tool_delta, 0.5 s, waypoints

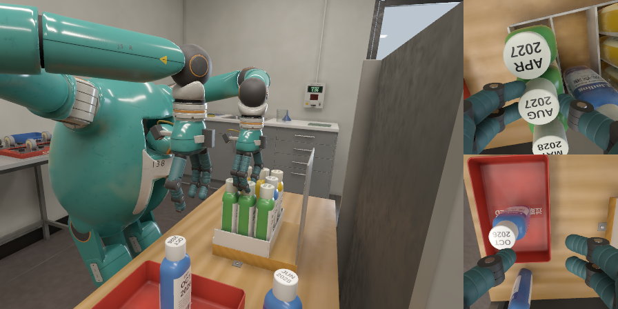R -71 197 459, 0 100 0, 35 0 94, 46, tips 0 -32 145, 12 31 147, -12 31 146. L 55 234 645, 1 100 -1, 58 0 81, 27, tips 0 22 145, 12 -21 146, -12 -22 146. Base. Camera 441, 1 23 97, 100 -5 0

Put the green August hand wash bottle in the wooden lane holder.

R500500500500500500501t500500500i500500500 L499502477500500500510t500506500i500495500m500495500 B500500500
